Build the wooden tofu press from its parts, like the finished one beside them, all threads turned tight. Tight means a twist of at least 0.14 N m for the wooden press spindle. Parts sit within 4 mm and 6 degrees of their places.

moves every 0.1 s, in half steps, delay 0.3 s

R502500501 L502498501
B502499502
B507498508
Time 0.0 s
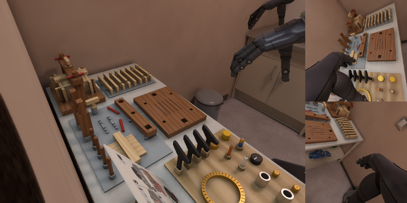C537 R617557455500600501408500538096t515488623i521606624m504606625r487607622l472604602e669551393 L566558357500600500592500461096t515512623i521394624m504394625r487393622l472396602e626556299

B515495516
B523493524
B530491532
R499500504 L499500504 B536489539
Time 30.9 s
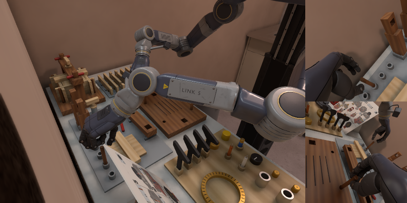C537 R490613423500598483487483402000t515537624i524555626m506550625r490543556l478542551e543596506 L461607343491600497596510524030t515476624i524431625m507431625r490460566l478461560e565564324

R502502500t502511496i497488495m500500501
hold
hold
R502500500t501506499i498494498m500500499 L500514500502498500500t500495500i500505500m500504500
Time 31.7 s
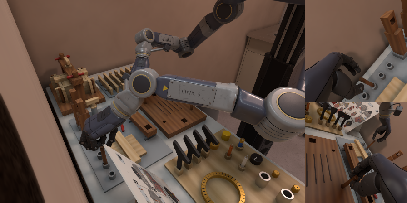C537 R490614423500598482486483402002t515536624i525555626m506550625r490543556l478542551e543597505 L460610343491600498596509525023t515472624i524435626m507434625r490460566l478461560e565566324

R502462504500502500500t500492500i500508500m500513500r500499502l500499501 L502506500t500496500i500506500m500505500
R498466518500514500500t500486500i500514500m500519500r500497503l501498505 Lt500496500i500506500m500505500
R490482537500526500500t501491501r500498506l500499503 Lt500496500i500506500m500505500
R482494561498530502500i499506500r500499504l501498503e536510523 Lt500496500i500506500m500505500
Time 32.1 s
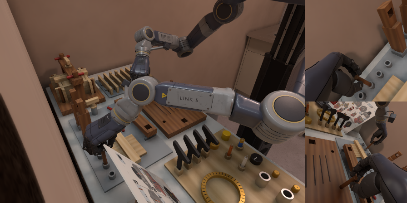C537 R489612423500598483486483402009t514533624i524559625m506554625r490543556l478542551e542596505 L460613343491600498596509525013t515468624i524441626m507439625r490460566l478461560e565568325

R476502580498532502500l501498503 Lt500499499i499502499m500501499
R471508590500532502500r500500502 Lt500494498i499503498m499502498r500500499l501500499
R469512590500532502500r500500502 L502494498t501488496i499504498m499504498r500500497l501500497
R469514590500532500500r500500502l500500502 L502478498i499504498
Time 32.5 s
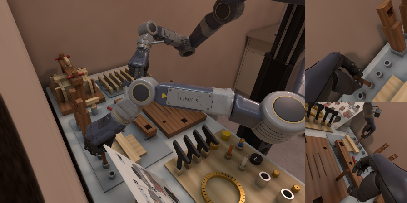C537 R485608435495598482465482408035t515522625i524572626m506572625r490540562l479539556e549598510 L460614343491600498596509525005t515466625i524447626m507444626r490460566l478461560e565568325

R472514588500532500500r500500502e535506511 L504460500t501492498i499503499r500500497l501500497
R472516588502530502500r500500502e533504509 L511456507500506500500m500505498r500500497
R471518590502530502500r500500502l500501501e530506503 L522462518500514500500l500500498
R474518586500532502500e524508500 L539472532500518500500r500500497l500500498e520496478
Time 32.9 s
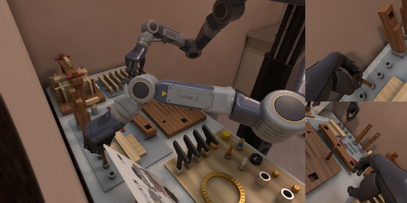C537 R479611453491598483447481418035t515522625i524572626m506572625r490540564l479538558e557600511 L460611343491600498596509525003t515463624i524448625m506443625r490460563l479461557e565567325

R474518580500532502500e522508500 L554478547500520500500e527502474
R480516562500532502500 L565482556500520500500i499504498r500499497l500499498e530508477
R488514543500530502500 L569484561500520500500t500491497m500505497l500499498e528510481
R496508522502518502500 L569488561500522500500t500490496i499505498m500506497e526512484
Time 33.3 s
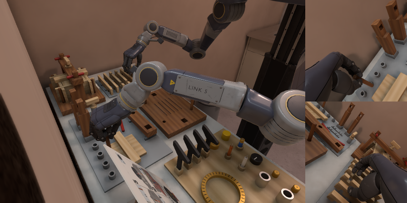C537 R472615472486598486429480433035t515522625i524572626m506572625r490540566l478539560e564602512 L466603349490600499598510515003t515463624i524447625m506443625r491460560l479461554e568565321

R499500506502506500500 L569490561500522500500t501489496r499499499l500499499e523510486
L567492559502522500500e521510490
L563496556502520498500r499499499l500499499e517508492
L550500545500520498500t500490497r500499499
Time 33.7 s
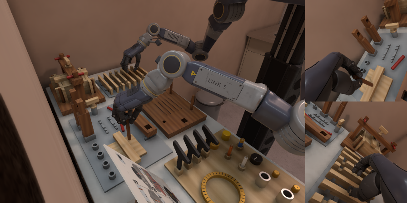C537 R469618480483598488418480446035t515522625i524572626m506572625r490540566l478539560e568604511 L482600364489599500599511497002t515463624i524448625m506443625r490459557l479459552e576567316

L535502529500520500500
L519502514
L508500505502504500500
hold
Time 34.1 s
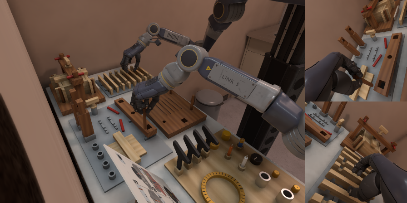C537 R469618480483598488418480446035t515522625i524572626m506572625r490540566l478539560e568604511 L493600373490599502598510482002t515463624i524448625m507443625r490458556l478458551e579569314

L500498498500500498500
hold
L502498500
B499500500
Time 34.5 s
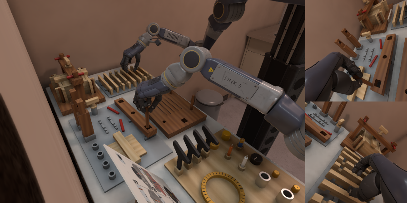C537 R469618480483598489418480446035t515522625i524572626m506572625r490540566l478539560e568604511 L494600374490599503597510480002t515463624i524448625m507443625r490458556l478458551e580570314

B491496499
B478490499
B465484498
B458481498
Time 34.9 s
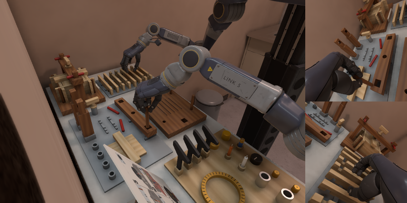C537 R470618481484598489418480446035t515522625i524572626m506572625r490540566l478539560e569604512 L494600375491600503598510480002t515463624i524448625m507443625r490458556l478458551e580569315

B460482498
B470486498
L493506491500500500500 B485493499
hold
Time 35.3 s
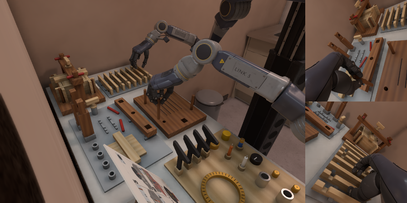C537 R482617494483598489418479446035t515522625i524572626m506572625r490540566l478539560e579604521 L506599387490599502597510480002t515463624i524448625m507443625r490458556l478458551e589569324

Li499503499m499507497r500499500
hold
hold
hold
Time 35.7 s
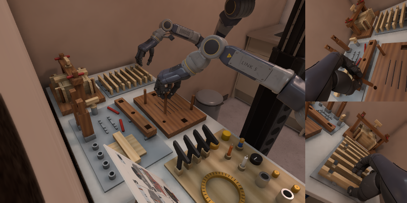C537 R486618498483598489418480446035t515522625i524572626m506572625r490540566l478539560e585604528 L510600391490599502597510479002t515463624i524448625m506443625r490458556l478458551e595570331

hold
hold
hold
Lt500489496i498504498m500508496
